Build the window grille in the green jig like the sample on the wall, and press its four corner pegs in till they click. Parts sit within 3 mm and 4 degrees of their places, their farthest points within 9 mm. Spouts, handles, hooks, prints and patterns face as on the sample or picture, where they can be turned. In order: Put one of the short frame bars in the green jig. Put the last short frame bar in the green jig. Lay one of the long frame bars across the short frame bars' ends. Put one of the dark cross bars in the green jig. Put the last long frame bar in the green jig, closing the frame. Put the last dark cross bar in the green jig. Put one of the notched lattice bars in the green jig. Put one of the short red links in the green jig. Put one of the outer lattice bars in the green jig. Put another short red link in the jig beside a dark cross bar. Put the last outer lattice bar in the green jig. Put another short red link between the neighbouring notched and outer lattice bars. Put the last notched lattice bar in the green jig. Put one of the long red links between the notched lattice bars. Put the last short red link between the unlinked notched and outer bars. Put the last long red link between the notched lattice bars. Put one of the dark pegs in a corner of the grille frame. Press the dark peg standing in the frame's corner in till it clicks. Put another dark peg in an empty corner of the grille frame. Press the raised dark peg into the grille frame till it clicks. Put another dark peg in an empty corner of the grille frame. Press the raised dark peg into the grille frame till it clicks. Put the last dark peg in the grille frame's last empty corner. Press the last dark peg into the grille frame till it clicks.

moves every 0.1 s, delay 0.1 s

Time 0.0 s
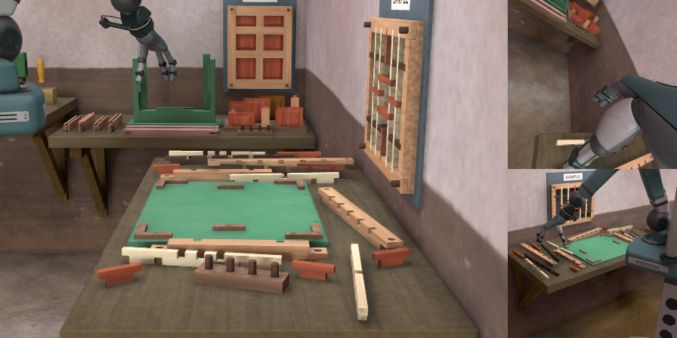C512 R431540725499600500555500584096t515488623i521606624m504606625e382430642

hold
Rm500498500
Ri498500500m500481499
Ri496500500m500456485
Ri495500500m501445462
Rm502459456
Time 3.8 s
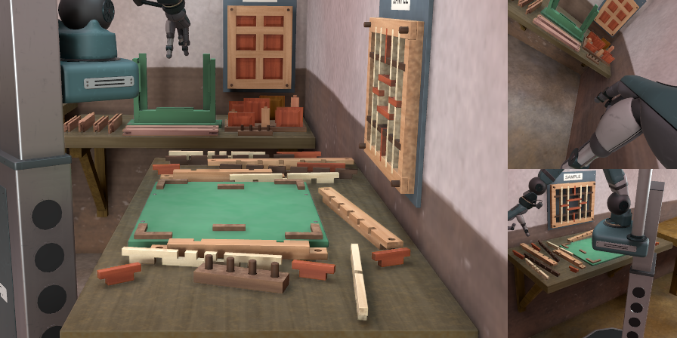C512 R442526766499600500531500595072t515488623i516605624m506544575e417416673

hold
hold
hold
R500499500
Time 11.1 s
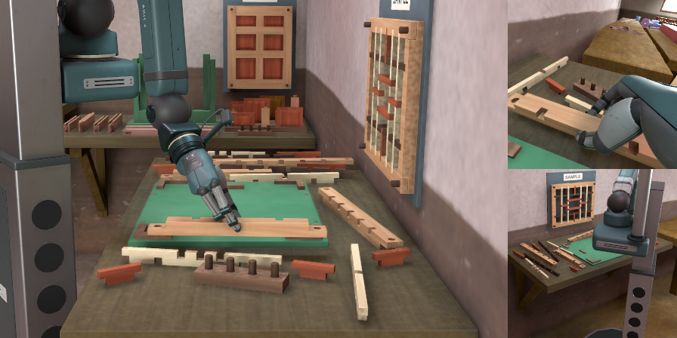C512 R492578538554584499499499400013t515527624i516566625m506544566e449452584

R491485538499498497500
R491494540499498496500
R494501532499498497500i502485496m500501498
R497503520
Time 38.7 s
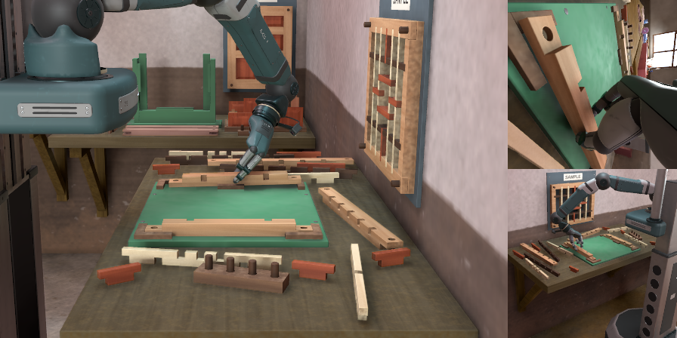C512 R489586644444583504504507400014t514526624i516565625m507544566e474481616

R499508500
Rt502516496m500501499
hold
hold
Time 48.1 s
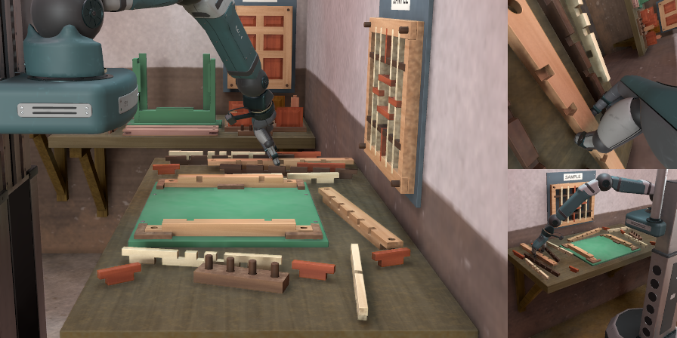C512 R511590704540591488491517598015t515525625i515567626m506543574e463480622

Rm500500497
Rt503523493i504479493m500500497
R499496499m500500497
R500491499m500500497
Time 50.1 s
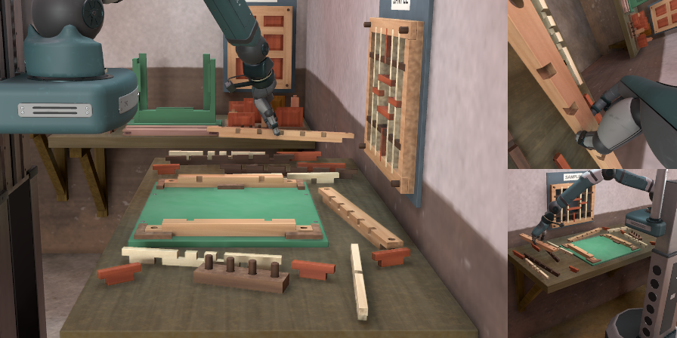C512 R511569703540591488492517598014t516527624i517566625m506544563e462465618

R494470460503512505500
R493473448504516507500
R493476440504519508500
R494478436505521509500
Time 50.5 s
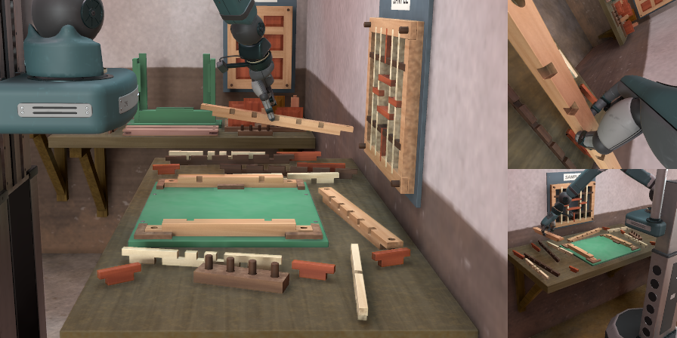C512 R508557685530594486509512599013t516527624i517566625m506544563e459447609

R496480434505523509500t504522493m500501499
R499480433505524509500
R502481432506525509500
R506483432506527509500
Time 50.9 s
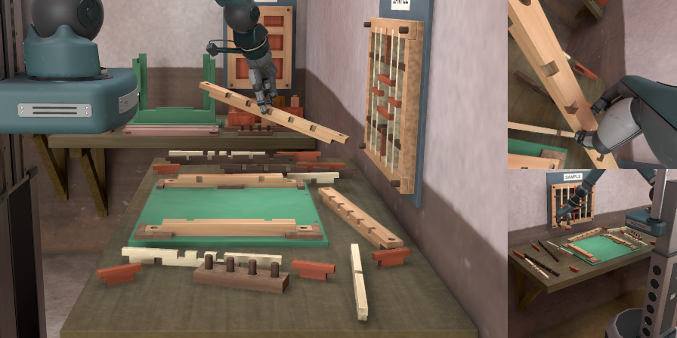C512 R506549659513598487539507592014t517527624i517566625m506545562e456430593

R510484431506528508500
R513486431507529508500
R516489430507531507500
R519493430507532507500
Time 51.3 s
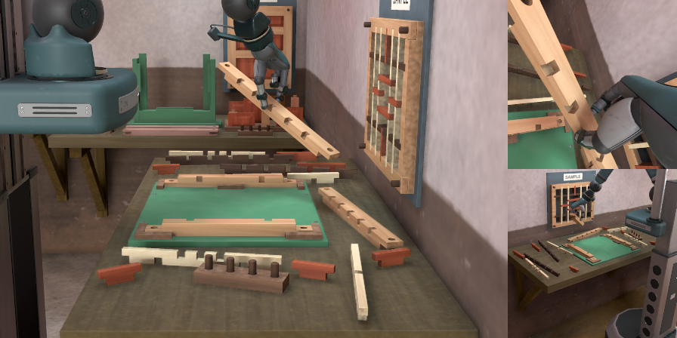C512 R508543632498600496572504569014t517527624i517566625m506545562e452420576

R522498430508533507500
R523503431508533506500
R521507437507530504500
R519509447506525503500
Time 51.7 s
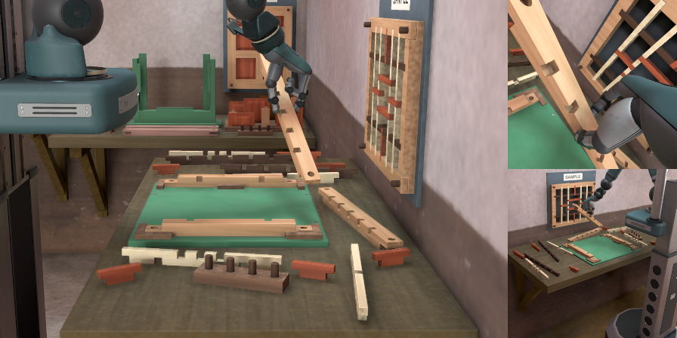C512 R516542605490599511595506530014t517527624i517566625m506545562e451416564

R514509463504518502500
R509507476502511501500
R505503487
hold
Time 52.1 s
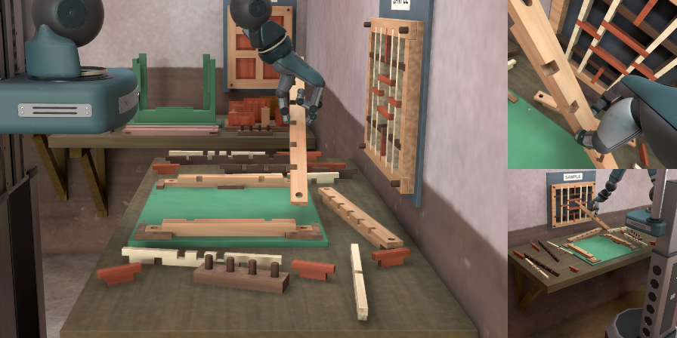C512 R521545593491598519599508509014t517527624i517566625m506545562e454417561

hold
R501500499
hold
hold
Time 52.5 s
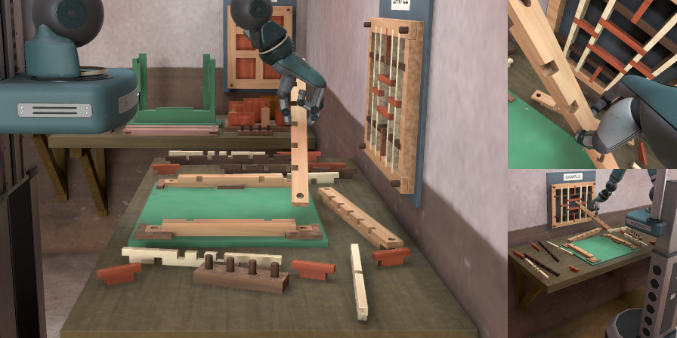C512 R521546592491598518599508509014t517527624i517566625m506545562e455417560

R502507504499498500500
R503515509498495500500
R503519508498496500500
R501518503
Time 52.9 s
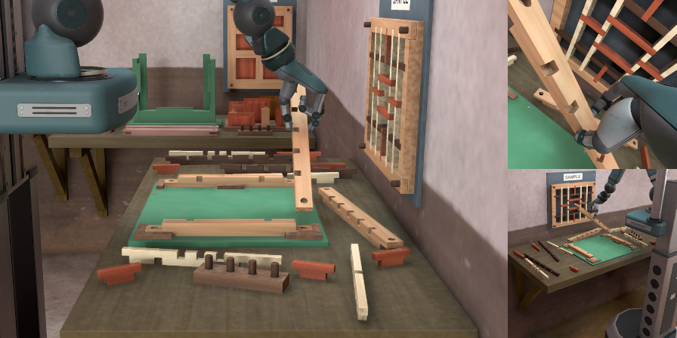C512 R522550594490598516599508513014t517527624i517566625m506545562e458419562

R499514500
R499510500
R498507501
R497505500
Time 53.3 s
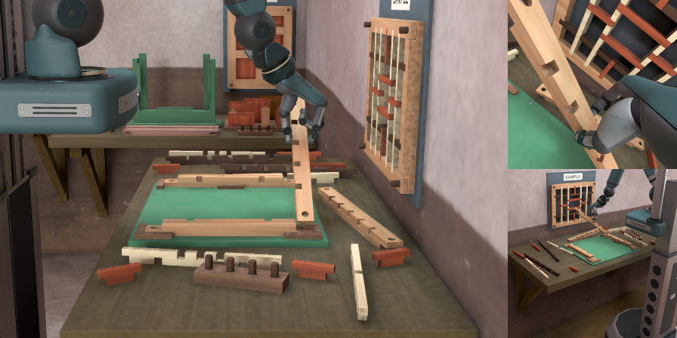C512 R522555595490598516599508513014t517527624i517566625m506545562e464422565

R497504499500500500500
R498506501
R499514506502501500500
R500521512503502501500
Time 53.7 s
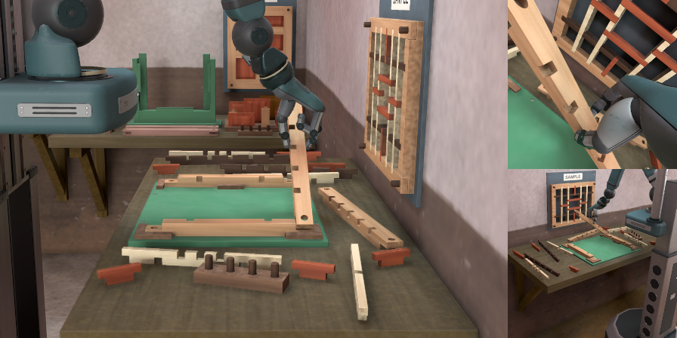C512 R521558595490598516599508513014t517527624i517566625m506545562e466423566

R500525514503502501500
R500525512503502501500
R500525510503502501500
R500524509503502501500
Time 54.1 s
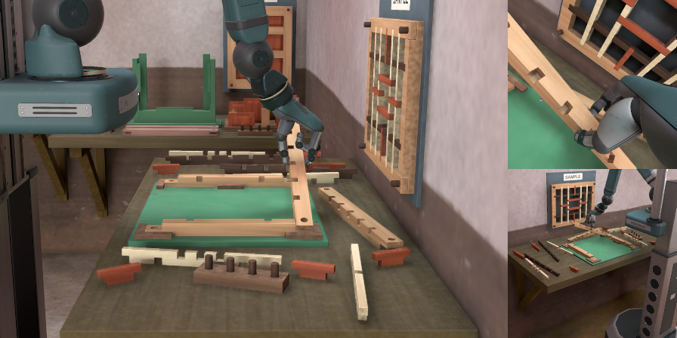C512 R521569600489597521599509511014t517527624i517566625m506545562e474430571

R500525507502502501500
R500524506502502501500
R500524504t501522493
R500523503
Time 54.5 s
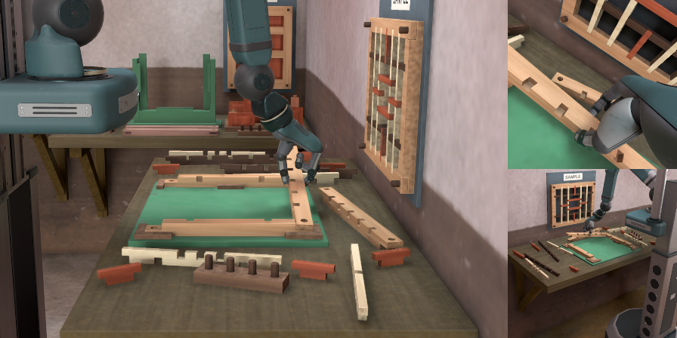C512 R521579603488596524599510509014t517527624i517566625m506545562e481439576

R499515501
hold
hold
hold
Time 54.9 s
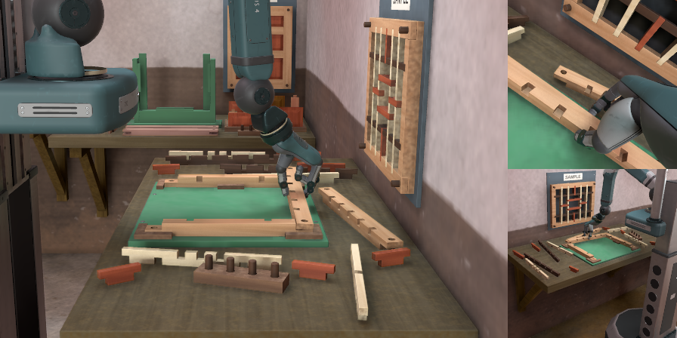C512 R521584604488596524599510509014t518527624i517566625m506545562e485445578

R500502500502501497500
R500504499504501494500
R500504499503501495500
R500503500
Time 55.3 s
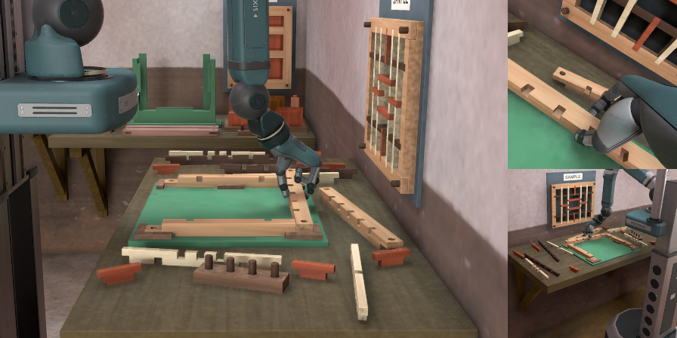C512 R521585604493596527600505508014t518527624i517566625m506545562e486447579

R499502500
R497502500
hold
R497502500
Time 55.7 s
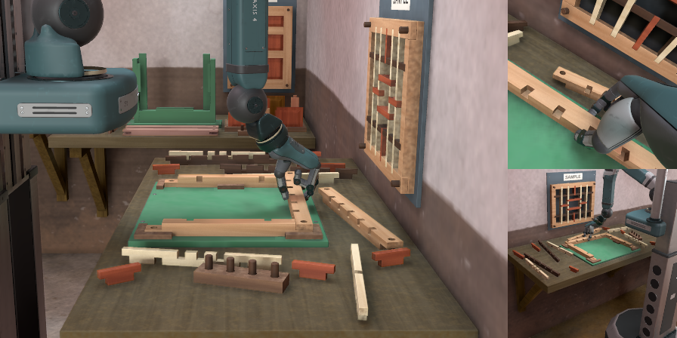C512 R521586604494596528600504508014t518527624i517566625m506545562e487448579

R499502500
R500503500
hold
hold
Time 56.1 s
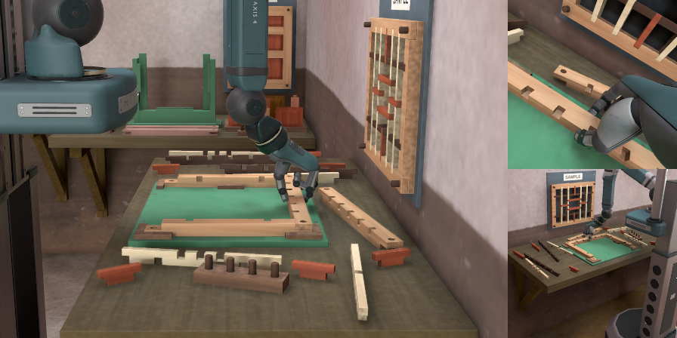C512 R520587604494596528600504508014t518527624i517566625m506545562e488449580

Rt499516495i501483495
R500500500t500505499i500494499
R500499500t500499500i500501500
R500498500t500497500i501503500
R500496500t500495500i501505500
R500494500t499494500i500506500m500499505
R500492500t498495500m500499506
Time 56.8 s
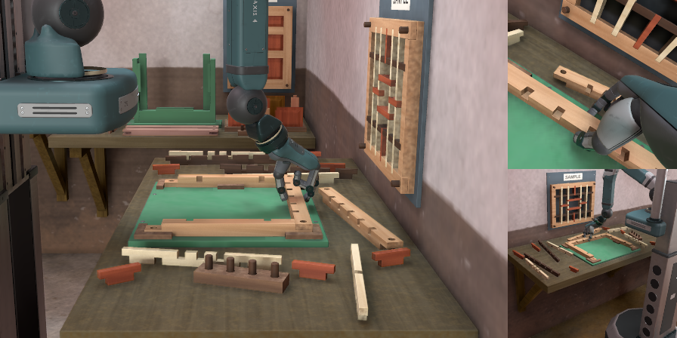C512 R521586604494596528600504508019t517524624i516570625m506545562e487448580

R499490501i499502500m500500506
R498484507499497499500t499499500m500500506
R495481515498493499500i499500500m500500505
R490481528496486498500t499500500m500499505
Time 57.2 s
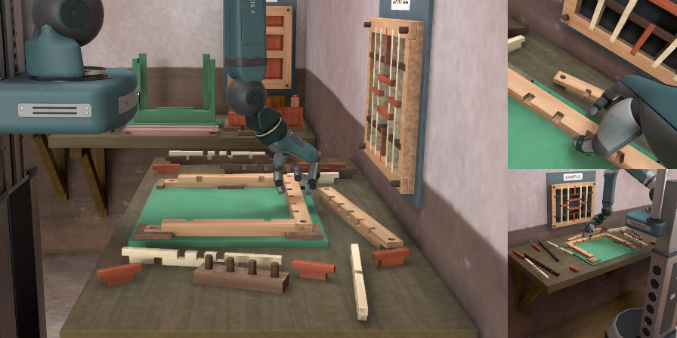C512 R520582605494596528599504509025t516519624i516574625m506545569e484444579

R485484541495480496500t499505500i499496500
R481488554494475495500i500496500
R478492562493472494500i500495500
R476495565493471493500t500503500i500495500
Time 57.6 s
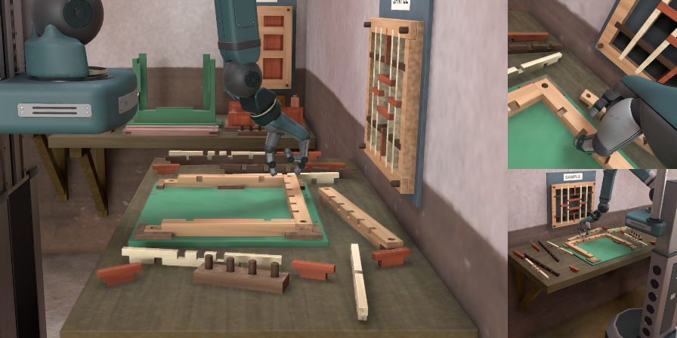C512 R515575620493598518594500535020t515522624i515571625m506543574e476439585

R475496565494472493500t500503500
R474497566494472492500i500496500
R474497566494473492500t500503500
R474499565495474491500i500497500
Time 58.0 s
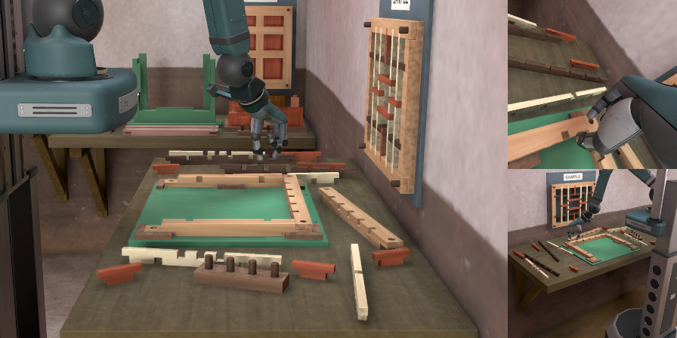C512 R505573645499600506572497569015t515526624i515567625m506543574e467440596

R473500565495474491500t501510498i502490497m500500498
R473502565495475491500t500503499i500496499m499500500
R473503565496476491500t500499501i500503501m500500501
R473504564497477490500i499506502m500500501
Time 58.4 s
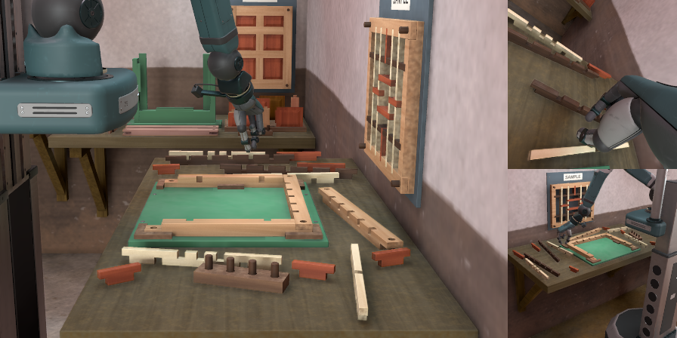C512 R495573671510599500541496591004t516532623i516559624m506543573e459445607

R473505563497477490500
R474507561497478490500
R475508559498480490500
R479510550499484492500
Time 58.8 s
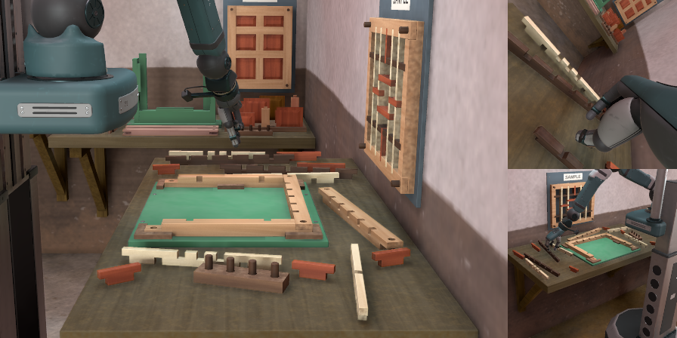C512 R485575697525597500509498600011t515528625i516565626m506543574e452455618

R483512538499487494500
R489511524500492496500
R494509512500496498500
R498505505
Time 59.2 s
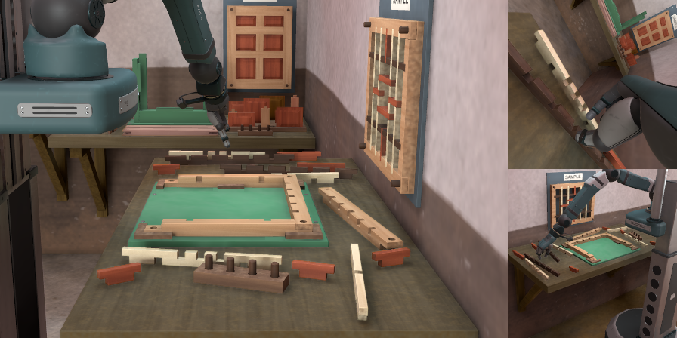C512 R479580714533594503490500599011t515528625i516565626m506543574e448466624

R499502501
hold
hold
hold
hold
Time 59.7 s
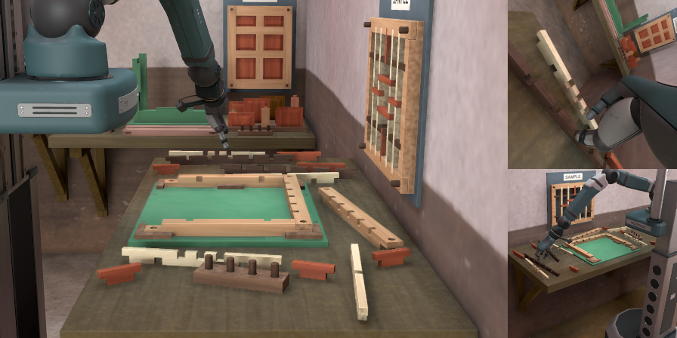C512 R478581715534594504489500599011t515528625i516565626m506543574e448468625

R500509500
R500518500
R500520500501499499500
R500515500t500507500i500494500
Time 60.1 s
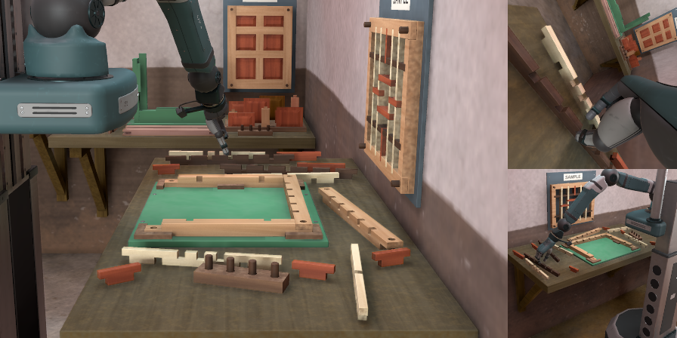C512 R478586715534594504488500599011t515528625i516565626m506543574e448471626

R499510500500500500500
R500505500t500507500i500494500
R500503500t500506500i501494500
Rt500501500i501494500
